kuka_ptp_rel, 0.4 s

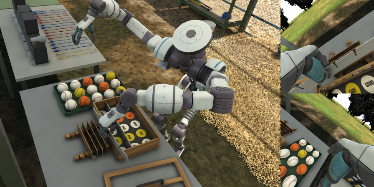R joints 95 104 -25 111 -84 84 -157, 532 -594 342, 1 0 -100, 99 -15 0, 119, tips 21 -14 152, 30 130 154, 6 130 155. L joints 152 26 -111 89 89 -58 46, 870 2 160, -6 5 -100, -95 32 8, 0, tips 22 -47 153, 33 -67 154, 9 -66 154. Torso joints 258. Base. Camera 1471 595 1170, -62 -44 -65, -65 75 11

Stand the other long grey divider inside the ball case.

R: PTP_REL {A1 0.07, A2 0.10, A3 -0.14, A4 0.04, A5 0.06, A6 -0.11, A7 -0.03}
L: PTP_REL {A1 0.54, A2 3.17, A3 3.94, A4 12.07, A5 -1.22, A6 -5.51, A7 6.49}
L: GRIP(0.4)
